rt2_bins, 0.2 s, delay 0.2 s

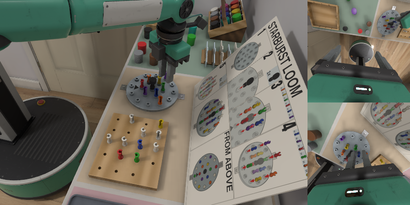R 700 -63 888, 0 0 -100, 77 -64 0, 22. L 551 156 1119, 0 0 -100, 0 -100 0, 110. Camera 757 -556 1302, -12 67 -73, 98 22 4

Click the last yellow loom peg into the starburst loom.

0 132 92 122 128 128 126 202 128 128 128 128 128 128 0
